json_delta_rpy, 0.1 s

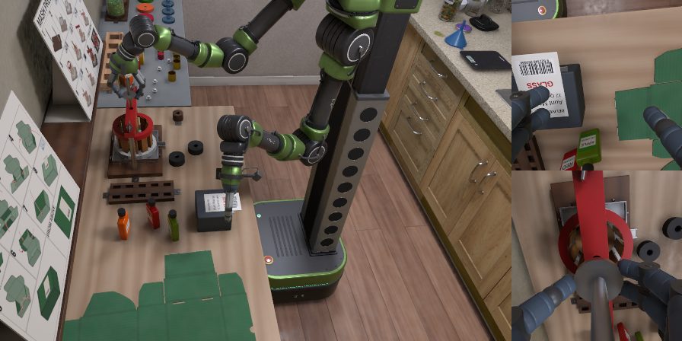R 699 0 264, -2 0 -100, -100 1 2, 38, tips 0 -27 145, 12 28 146, -12 28 147. L 406 435 177, 0 0 -100, 18 98 0, 90, tips 0 54 146, 12 -53 147, -12 -52 146. Base. Camera 555 1306 1170, -17 -70 -69, -98 16 9

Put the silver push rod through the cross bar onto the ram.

{"right": {"position": {"x": 0.1, "y": 0.2, "z": -2.7}, "grip": 0.18}, "left": {"grip": 0.72}}
